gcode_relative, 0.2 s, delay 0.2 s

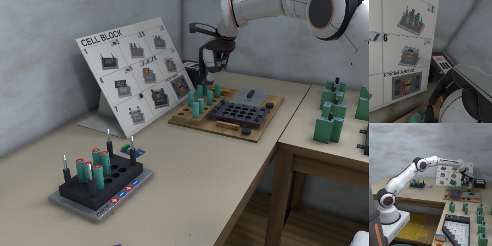R 753 -478 68, 8 8 -99, 69 -73 0, 1, tips 25 50 155, 25 83 157, 9 62 92, -14 58 82, -30 58 74. Base. Camera 173 497 469, 51 -74 -44, -83 -56 0

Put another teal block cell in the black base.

G91 G1 X-0.9 Y4.0 Z36.3 A0.0 B0.0 C0.0 S0.0
